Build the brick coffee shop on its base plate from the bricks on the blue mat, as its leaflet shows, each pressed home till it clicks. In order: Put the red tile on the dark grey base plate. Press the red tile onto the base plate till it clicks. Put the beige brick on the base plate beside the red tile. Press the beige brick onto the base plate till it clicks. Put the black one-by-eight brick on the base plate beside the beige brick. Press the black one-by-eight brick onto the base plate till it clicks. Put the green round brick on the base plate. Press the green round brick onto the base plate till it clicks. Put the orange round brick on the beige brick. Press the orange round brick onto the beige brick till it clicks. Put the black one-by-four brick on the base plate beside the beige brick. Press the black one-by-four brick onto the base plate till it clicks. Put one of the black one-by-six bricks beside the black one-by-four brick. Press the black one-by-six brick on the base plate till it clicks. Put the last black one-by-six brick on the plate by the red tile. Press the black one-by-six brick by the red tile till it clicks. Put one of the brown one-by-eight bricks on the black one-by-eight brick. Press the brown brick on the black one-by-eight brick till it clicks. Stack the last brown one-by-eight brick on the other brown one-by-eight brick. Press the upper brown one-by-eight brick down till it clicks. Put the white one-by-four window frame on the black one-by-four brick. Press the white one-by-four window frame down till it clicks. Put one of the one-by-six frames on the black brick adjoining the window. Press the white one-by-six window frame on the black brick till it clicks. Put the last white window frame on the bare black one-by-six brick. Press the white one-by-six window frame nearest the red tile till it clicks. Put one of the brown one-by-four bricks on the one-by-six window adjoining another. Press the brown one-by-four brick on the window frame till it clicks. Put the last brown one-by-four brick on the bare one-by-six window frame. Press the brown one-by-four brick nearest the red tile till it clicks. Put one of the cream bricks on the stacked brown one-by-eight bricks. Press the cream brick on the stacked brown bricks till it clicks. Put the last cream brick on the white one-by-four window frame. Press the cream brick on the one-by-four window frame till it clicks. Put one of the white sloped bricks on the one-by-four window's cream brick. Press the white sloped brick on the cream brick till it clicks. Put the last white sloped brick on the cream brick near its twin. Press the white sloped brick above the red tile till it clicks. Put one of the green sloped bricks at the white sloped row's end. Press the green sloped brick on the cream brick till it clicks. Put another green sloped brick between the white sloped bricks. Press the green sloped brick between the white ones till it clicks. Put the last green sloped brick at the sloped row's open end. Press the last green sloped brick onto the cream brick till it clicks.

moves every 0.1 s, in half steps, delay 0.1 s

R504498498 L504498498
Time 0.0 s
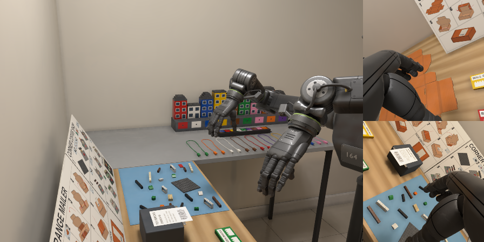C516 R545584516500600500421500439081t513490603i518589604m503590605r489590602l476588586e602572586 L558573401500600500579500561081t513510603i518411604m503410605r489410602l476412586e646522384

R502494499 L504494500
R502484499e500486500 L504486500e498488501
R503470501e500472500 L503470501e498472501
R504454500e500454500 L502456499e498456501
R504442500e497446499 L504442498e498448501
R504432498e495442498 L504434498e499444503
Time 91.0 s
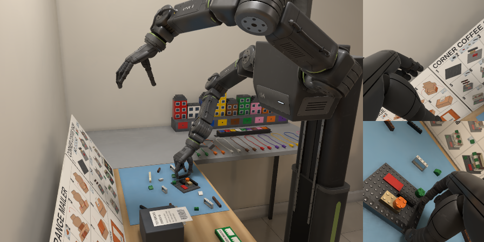C516 R509641543500600500416500445029t513511604i513567605m505538552r492536547l482535543e549561620 L473535479500600500596500528081t513510603i518411604m503410605r489410602l476412586e550484431

R505510496
R503506497
R503504497
R502502499
R502502499
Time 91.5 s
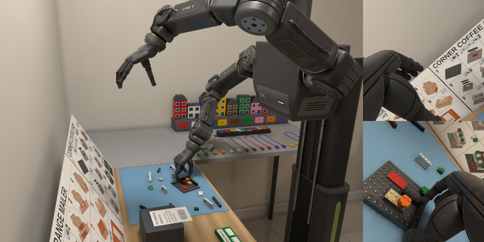C516 R510643543500600500416500445029t513511604i513567605m505538552r492536547l482535543e550562619 L473535479500600500596500528081t513510603i518411604m503410605r489410602l476412586e550484431

R502502499
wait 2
Rt501507499i500493499
R502498499t500502500i500497500
Rt500499500i500501500
Rt500499500i500501500
R502498499t500498500i500502500
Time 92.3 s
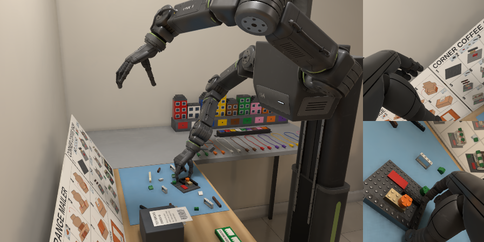C516 R509643543500600500416500445031t513509604i512568605m505538552r492536547l482535543e550563619 L473535479500600500596500528081t513510603i518411604m503410605r489410602l476412586e549484431

R502494499t500498500i500502500
R502484499t500495500i500506500m500500502r500499501l500500501
R504474498m500499505r500498503l501498502
R504476498r500498505l500499504
Rm500500505l500499503
Rm500500505
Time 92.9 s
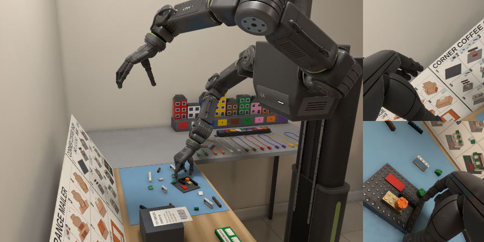C516 R510640543500600500416500445039t512505604i512574605m505537556r492534550l482533545e550561620 L473535479500600500596500528081t513510603i518411604m503410605r489410602l476412586e550484431

Rm500500505r500500502l500500504
hold
Rr500500502
R511498506499500492500r500500502
R528494521496500480500
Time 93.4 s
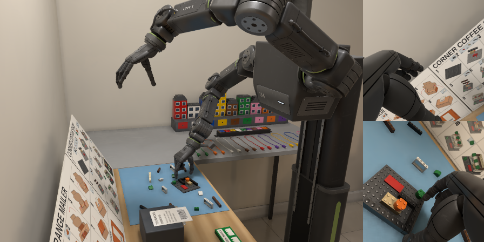C516 R510639543500600500416500445039t513504604i512574605m505537562r492534553l482533550e549561620 L473535479500600500596500528081t513510603i518411604m503410605r489410602l476412586e550484431

R539492529495500474500
R539494529496498476500r500500501
R528496521497498482500
R517500510
R508506503
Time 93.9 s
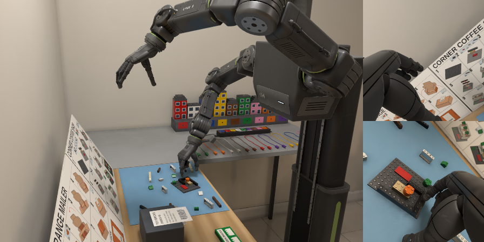C516 R516639548515599497418511444039t513504604i512574605m505537562r492534555l482533550e550554623 L473535479500600500596500528081t513510603i518411604m503410605r489410602l476412586e550484431

R506518499
R506524499
R506528499
R507530501
R506528504
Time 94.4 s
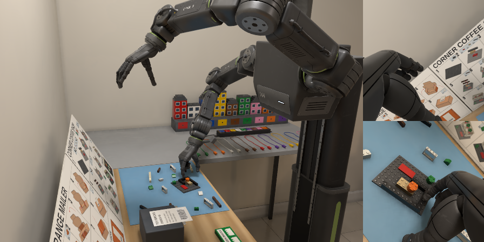C516 R517641548515599496418510444039t513504604i512574605m505537562r492534555l482533550e550555623 L474535479500600500596500528081t513510603i518411604m503410605r489410602l476412586e549484431

R505520502
R503508503i501502501
R503496501i501502501
R503486501
R502482499i501502501
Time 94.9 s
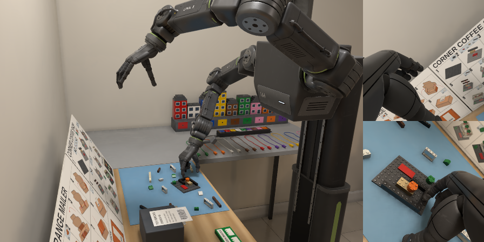C516 R517641548514599495418509444039t513504604i513574605m505537562r492534555l482533550e550555623 L473536479500600500596500528081t513510603i518411604m503410605r489410602l476412586e549484431

hold
Ri500499500
hold
hold
hold
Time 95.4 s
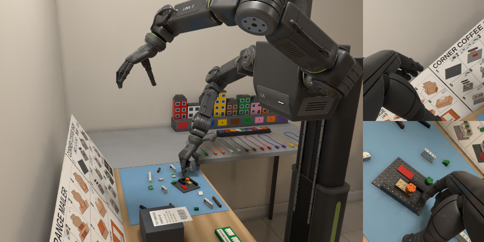C516 R517638548516599497418512444039t513504604i513574606m505537562r492534555l482533550e550553624 L474535479500600500596500528081t513510603i518411604m503410605r489410602l476412586e550484431

R495492487499492503500t500497500i500503499
R486484473499480507500
R474482454498462512500i500503500
R464488441497450514500
R458492431496442517500
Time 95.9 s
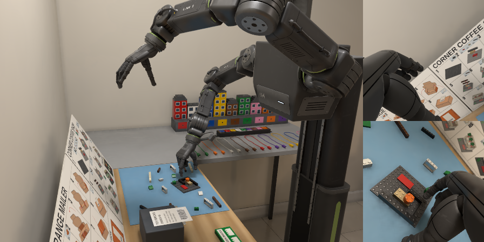C516 R514636544513599498426508433044t513501604i513578605m505537562r492534555l482533550e548554623 L474535479500600500596500528081t513510603i518411604m503410605r489410602l476412586e550484431

R456496427496440517500
R456496427496440517500
R457496429496438517500
R457496429497438519500e427494440
R457498429497438519500
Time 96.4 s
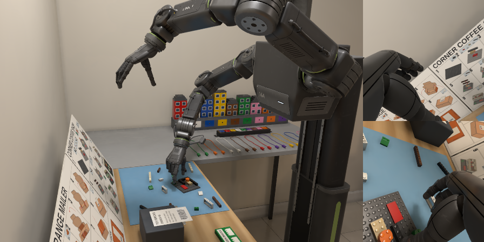C516 R504636529502600499461500408044t513501604i513578605m505537562r492534555l482533550e537558614 L473535479500600500596500528081t513510603i518411604m503410605r489410602l476412586e550484431

R457498429497438519500
R455500430497440519500
R455500430497440519500
R455500430495440519500
R457500429494438518500
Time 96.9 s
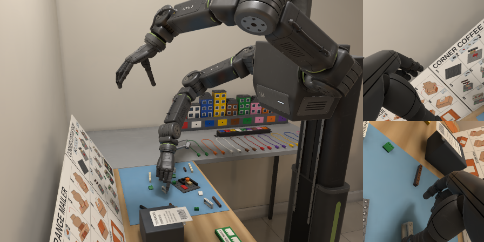C516 R493636514490599495505495400044t513501604i513578605m505537562r492534555l482533550e522556599 L473535479500600500596500528081t513510603i518411604m503410605r489410602l476412586e550484431

R457500429494438518500
R457502429496438517500
R457504429497438519500
R457506429497438519500
R458510431495440519500
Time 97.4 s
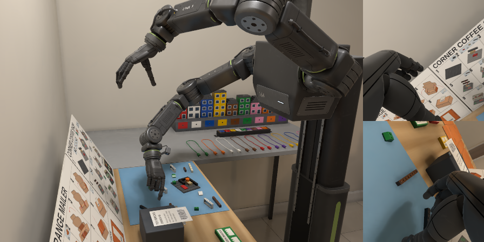C516 R483637499482597486548496413044t513501604i513578605m505537562r492534555l482533550e516562581 L473535479500600500596500528081t513510603i518411604m503410605r489410602l476412586e550484431

R463514439496448517500
R473518453497460512500
R484514472499474509500
R495506487
hold
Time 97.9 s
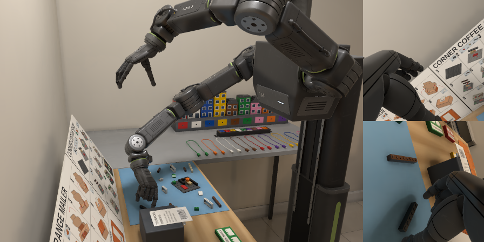C516 R476640488480595477574499432044t513501604i513578605m505537562r492534555l482533550e515566558 L473535479500600500596500528081t513510603i518411604m503410605r489410602l476412586e550484431

hold
hold
hold
R503508501t500506500i500495500
R505518502
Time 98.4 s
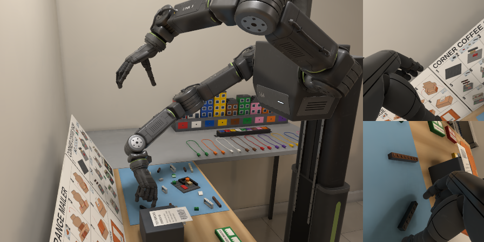C516 R476640488479595477574500433044t513501604i513578605m505537562r492534555l482533550e515566557 L473535479500600500596500528081t513510603i518411604m503410605r489410602l476412586e550484431

R505520502t500506500
R505514502t500505500i499495500
hold
Rt500504500i500495500
Rt500504500i500495500
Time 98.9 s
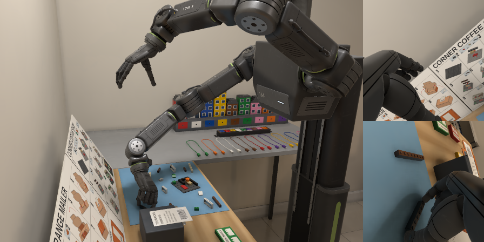C516 R476644488479595477574500433031t512510604i512569605m505537562r492534555l482533550e516567555 L473535479500600500596500528081t513510603i518411604m503410605r489410602l476412586e550484431

Rt500504500
R502500499t500502500i500498500
Rt501506500i501493500m500500498r500500498l501500499
Rt501509499i501491499m500500497l501500498
Rr500500497
Rt501510499i501490499m500500497l500500498
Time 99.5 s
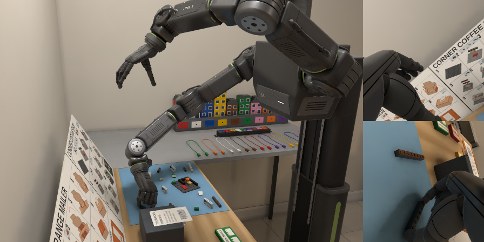C516 R476644488479595477574500433029t513511604i513567605m505537560r492534554l482533549e516567554 L474535479500600500596500528081t513510603i518411604m503410605r489410602l476412586e550484431

Rr500500498l500500498
Rt500510499m500500497r500500498
hold
R507492506500506500500m500500497r500500498l500500498
R517478515500518500500e492490564
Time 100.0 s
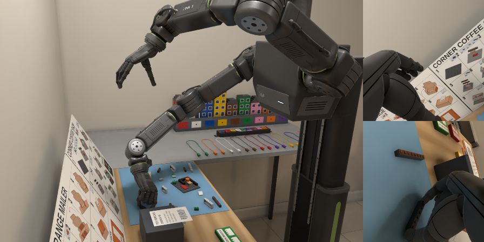C516 R476644488479595477574500433028t513511604i513567605m505537557r492533551l482533546e516567554 L473535479500600500596500528081t513510603i518411604m503410605r489410602l476412586e550484431

R533470527500534500500m500500498r500500498e491482606
R547468539500550500500t501510499m500500498r500501498l500501498
R559472547500562500500
R562478550500568500500
R566484548497570499500
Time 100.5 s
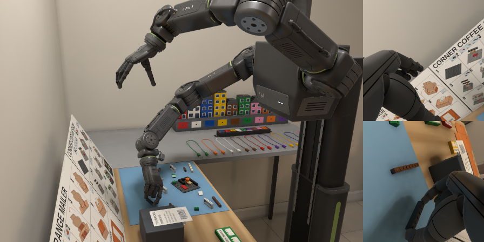C516 R482640494473595485555502416028t512511604i513567605m505537553r492534548l482534544e515563574 L473535479500600500596500528081t513510603i518411604m503410605r489410602l476412586e550484431

R569488545497568497500m500501499r499501499l500501499
R570490542495568498500
R566490544497568499500
R559492547498570501500
R553494549499572503500
